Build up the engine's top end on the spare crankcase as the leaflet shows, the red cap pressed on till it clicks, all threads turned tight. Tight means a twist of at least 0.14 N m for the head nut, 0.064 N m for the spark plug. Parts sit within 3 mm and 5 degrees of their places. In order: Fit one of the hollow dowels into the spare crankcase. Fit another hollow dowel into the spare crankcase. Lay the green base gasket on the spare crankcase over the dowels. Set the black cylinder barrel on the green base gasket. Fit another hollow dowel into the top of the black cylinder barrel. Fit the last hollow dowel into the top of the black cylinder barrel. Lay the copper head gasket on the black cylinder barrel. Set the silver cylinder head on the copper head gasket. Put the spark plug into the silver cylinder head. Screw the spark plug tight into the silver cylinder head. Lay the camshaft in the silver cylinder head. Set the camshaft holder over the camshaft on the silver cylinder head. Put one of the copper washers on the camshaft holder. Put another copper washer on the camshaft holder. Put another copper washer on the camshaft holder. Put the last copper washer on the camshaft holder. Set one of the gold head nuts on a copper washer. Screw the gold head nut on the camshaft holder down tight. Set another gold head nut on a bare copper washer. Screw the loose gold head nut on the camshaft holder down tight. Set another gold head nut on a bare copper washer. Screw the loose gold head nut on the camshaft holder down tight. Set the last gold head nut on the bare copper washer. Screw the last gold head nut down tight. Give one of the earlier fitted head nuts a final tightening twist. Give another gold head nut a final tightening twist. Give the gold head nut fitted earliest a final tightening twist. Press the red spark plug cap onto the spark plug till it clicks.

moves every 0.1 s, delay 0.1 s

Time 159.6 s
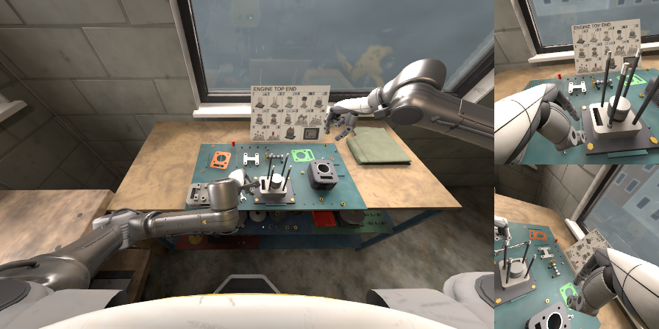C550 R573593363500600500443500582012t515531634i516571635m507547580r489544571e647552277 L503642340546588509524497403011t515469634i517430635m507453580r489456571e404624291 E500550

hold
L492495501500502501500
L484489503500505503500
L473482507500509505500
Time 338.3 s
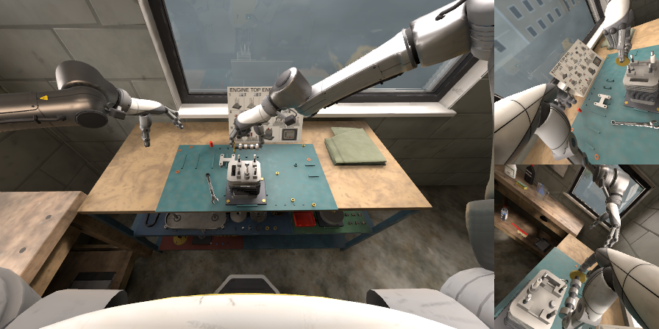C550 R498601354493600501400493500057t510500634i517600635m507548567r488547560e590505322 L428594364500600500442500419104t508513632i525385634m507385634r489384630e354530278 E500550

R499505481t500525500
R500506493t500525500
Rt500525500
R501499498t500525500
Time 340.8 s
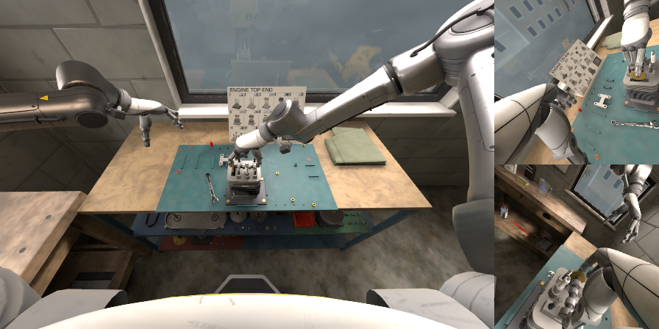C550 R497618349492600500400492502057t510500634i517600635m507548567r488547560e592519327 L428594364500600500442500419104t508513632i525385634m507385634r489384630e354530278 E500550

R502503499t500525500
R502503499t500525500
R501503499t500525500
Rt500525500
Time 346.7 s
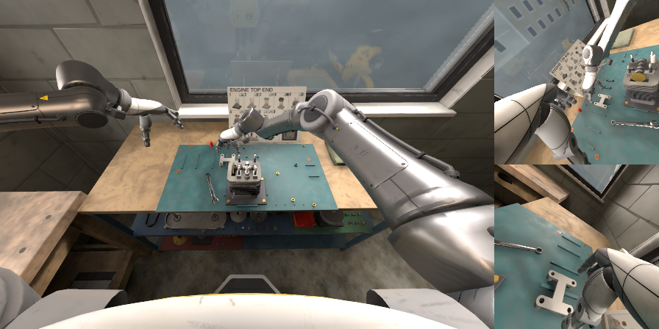C550 R475654398496600500402496521062t510498634i516604635m507547580r489544571e549562336 L428594364500600500442500419104t508513632i525385634m507385634r489384630e354530278 E500550

R499519495500500499500e493528494
R500513497e494522494
R501506498e496514496
hold
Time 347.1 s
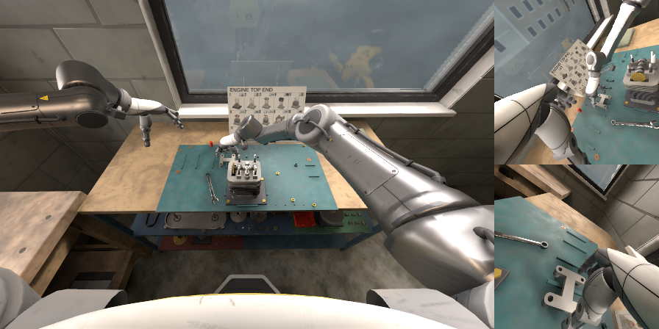C550 R474661397497600500402497521062t510498634i516604635m507547580r489544571e548569335 L428594364500600500442500419104t508513632i525385634m507385634r489384630e354530278 E500550

hold
hold
Rt500502500i500497500
Rt501505500i500494500
Rt501508500i500491500
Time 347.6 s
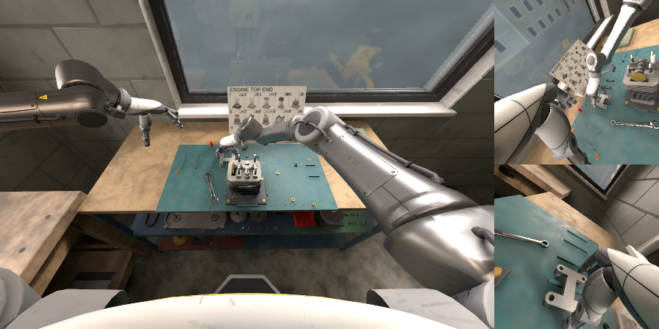C550 R474661397497600500402497521058t510500634i516601635m507547580r489544571e548569335 L428594364500600500442500419104t508513632i525385634m507385634r489384630e354530278 E500550

Rt502510500i500494500
Rt501505500i500494500
Rt500504500i500494500
Rt500514500i501483500m500500498r500500498
Rt501527498i502473498m500500496r500500497
Rt502531497i503470497r500500497
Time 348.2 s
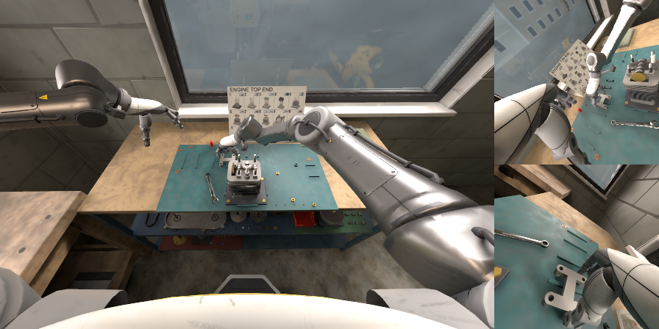C550 R474661397497600500402497521050t511505634i516595635m507547579r489544570e548569335 L428594364500600500442500419104t508513632i525385634m507385634r489384630e354530278 E500550

Rt502533496i502469496m500500497r500500497
Rt502531497m500500497r500500497
Rt502530497i502471497m500500497r500500497
Rt501528497i502472497m500500497r500500497
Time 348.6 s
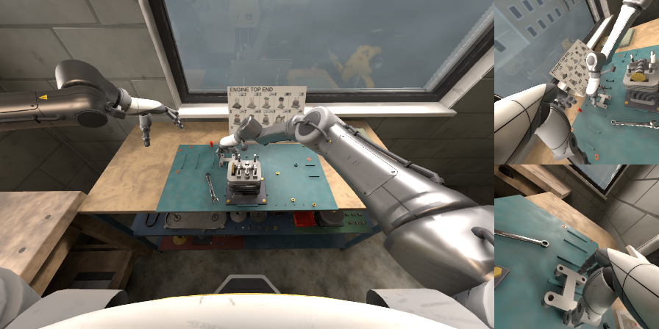C550 R474661397497600500402497521048t511506634i516594635m507547575r489544566e548569335 L428594364500600500442500419104t508513632i525385634m507385634r489384630e354530278 E500550

Rt501527498i502474498m500500497r500501497
Rt501526498m500500497r500501497
Rt501526498i501475498m500500497r500501497
R501498498t501526498m500500497r500501498
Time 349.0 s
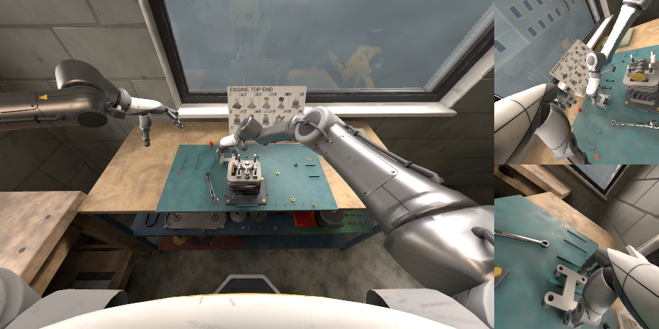C550 R474661397497600500402497521049t511506634i517594635m507547571r489545563e548569335 L428594364500600500442500419104t508513632i525385634m507385634r489384630e354530278 E500550

Rt501526498m500501498r500501498
Rt502526498m500501498r500502499
Rt502526498m500501499
Rt502526498
R502494498t502526498
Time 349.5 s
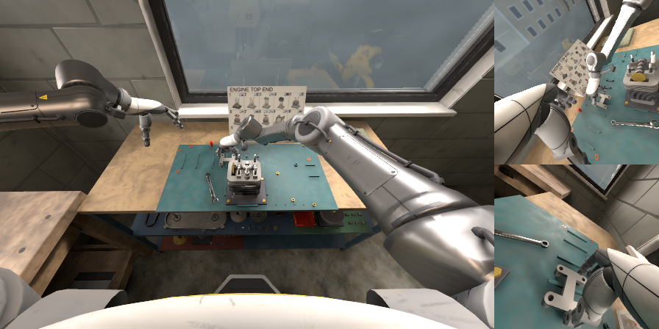C550 R474661397497600500402497521049t511506634i516595635m507548568r489547560e548569335 L428594364500600500442500419104t508513632i525385634m507385634r489384630e354530278 E500550

R502486498t501526498
R503475496t501526498
R505464491t501526498
R509454486t501526498
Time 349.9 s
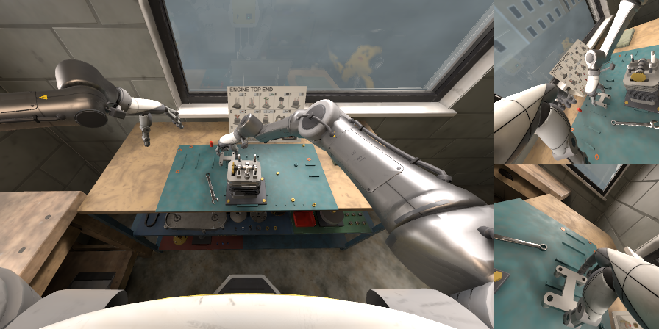C550 R474654396497600501402497521049t511506634i516595635m507548568r489547560e552558337 L428594364500600500442500419104t508513632i525385634m507385634r489384630e354530278 E500550

R512447481t501526498
R514444478t501526498
R514444476t501526498
R514444476t501526498
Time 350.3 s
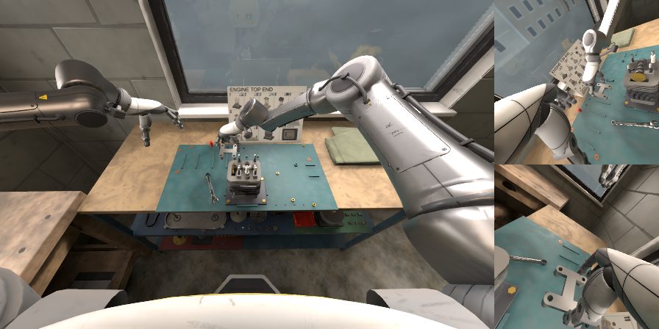C550 R479632388497600501402497521049t511506634i516594635m507548568r489547560e564534337 L428594364500600500442500419104t508513632i525385634m507385634r489384630e354530278 E500550

R514445476500499500500t501526498
R516446474t501526498
R518449470t501526498
R522457464t501526498
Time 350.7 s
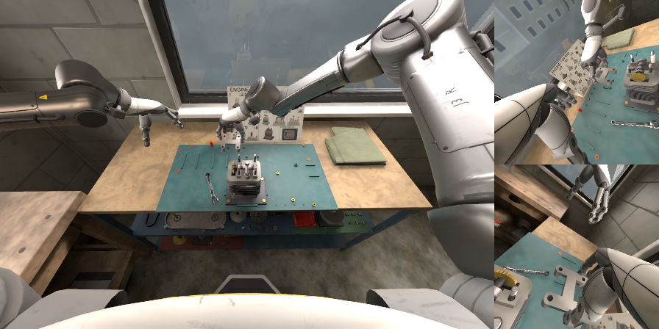C550 R485610378497600503402496521049t511506634i516594635m507548568r489547560e574512330 L428594364500600500442500419104t508513632i525385634m507385634r489384630e354530278 E500550

R526469457t501526498
R528482454t501526498
R528493454t501526498
R522502464t501526498
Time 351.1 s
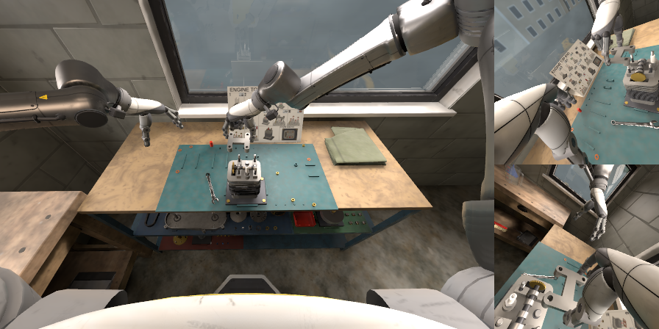C550 R495598361497600503402496521049t511506634i516594635m507548568r489547560e587500321 L428594364500600500442500419104t508513632i525385634m507385634r489384630e354530278 E500550

R513510479499499500500t501526498
R506511491t501526498
R502506497t501526498
R501501499499500500500t501526498
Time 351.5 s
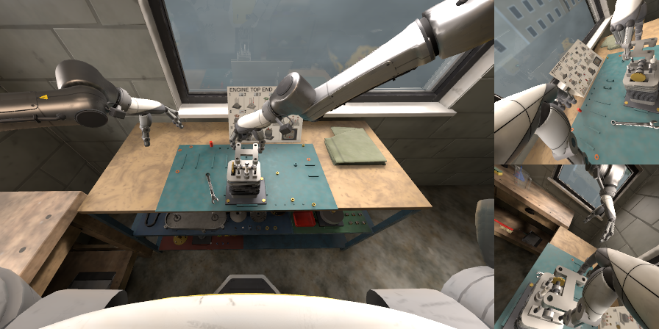C550 R499602353496600502402496520049t511506634i516594635m507548568r489547560e590502320 L427594364500600500442500419104t508513632i525385634m507385634r489384630e354530278 E500550

Rt501526498
Rt501526498
R502499498499500500500t501526498
R501501499498499500500t501526498
